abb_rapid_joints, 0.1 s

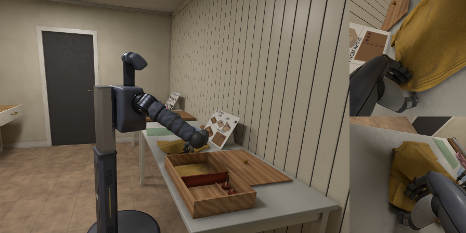R joints 46 47 -68 95 99 -58 -71, 450 -133 18, 4 10 -99, -18 98 10, 35, tips 15 21 124, 21 72 125, 4 72 125, -13 72 122, -28 74 109. L joints 64 24 -72 34 117 -59 -95, 682 193 19, 19 -9 -98, -14 98 -12, 35, tips 14 -22 125, 21 -73 126, 4 -71 126, -12 -72 122, -28 -75 109. Torso joints 721. Base. Camera -450 -1250 605, 55 81 -21, 83 -56 4
T_ROB_R: MoveAbsJ [45.9,47.0,-67.8,94.8,99.2,-58.2,-71.1], vmax, fine, tool0;
T_ROB_R: g_MoveTo 35.5;
T_ROB_R: Set_thumb [14.8,21.1,124.2];
T_ROB_R: Set_index [20.8,71.6,125.4];
T_ROB_R: Set_middle [3.9,71.6,125.4];
T_ROB_R: Set_ring [-12.5,72.3,121.8];
T_ROB_R: Set_little [-27.9,74.1,109.2];
T_ROB_L: MoveAbsJ [63.8,24.1,-71.8,34.2,117.0,-59.0,-95.4], vmax, fine, tool0;
T_ROB_L: g_MoveTo 35.2;
T_ROB_L: Set_thumb [14.4,-21.6,124.8];
T_ROB_L: Set_index [21.1,-72.9,125.9];
T_ROB_L: Set_middle [4.2,-70.7,125.6];
T_ROB_L: Set_ring [-12.5,-72.2,121.7];
T_ROB_L: Set_little [-27.6,-75.0,109.4];
Set_torso [721.5];
Set_base [0.0,0.0,0.0];

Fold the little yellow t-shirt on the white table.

T_ROB_R: MoveAbsJ [45.5,46.7,-67.4,94.6,99.9,-57.8,-71.9], vmax, fine, tool0;
T_ROB_R: g_MoveTo 28.0;
T_ROB_R: Set_thumb [14.8,24.2,124.2];
T_ROB_R: Set_index [20.8,66.6,125.4];
T_ROB_R: Set_middle [3.9,66.6,125.5];
T_ROB_R: Set_ring [-12.6,66.3,121.8];
T_ROB_R: Set_little [-27.9,69.1,109.2];
T_ROB_L: MoveAbsJ [63.4,23.6,-71.1,33.3,117.7,-59.3,-96.3], vmax, fine, tool0;
T_ROB_L: g_MoveTo 24.0;
T_ROB_L: Set_thumb [15.4,-27.6,124.8];
T_ROB_L: Set_index [21.1,-65.9,125.9];
T_ROB_L: Set_middle [4.2,-64.7,125.7];
T_ROB_L: Set_ring [-12.5,-67.2,121.7];
T_ROB_L: Set_little [-27.6,-71.9,109.4];
Set_base [-0.2,0.0,0.0];
